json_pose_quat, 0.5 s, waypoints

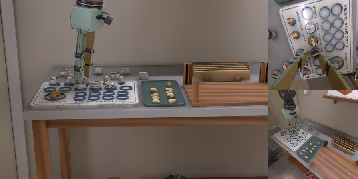R 504 -577 77, 6 15 -99, -94 34 0, 46. Camera -1024 -741 472, 96 -1 -29, -2 -100 -1
{"arm": {"position": [0.504, -0.577, 0.077], "rotation": [0.067, -0.574, 0.815, 0.046], "gripper": 0.046}}

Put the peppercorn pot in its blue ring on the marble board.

{"arm": {"position": [0.672, -0.687, 0.068], "rotation": [-0.001, -0.644, 0.765, 0.002]}}
